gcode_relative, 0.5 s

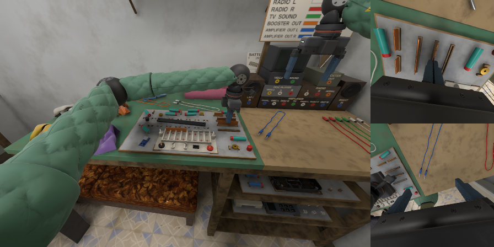R 728 -306 1087, 0 0 -100, 0 -100 0, 110. L 727 -73 867, 0 1 -100, -99 -12 0, 1. Base. Camera 150 15 1231, 80 17 -57, 21 -98 0

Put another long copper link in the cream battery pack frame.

T1 G91 G1 X-0.4 Y0.2 Z0.3
T2 G91 G1 X-33.6 Y51.1 Z51.7 A0.8 B0.1 C0.0 S0.4
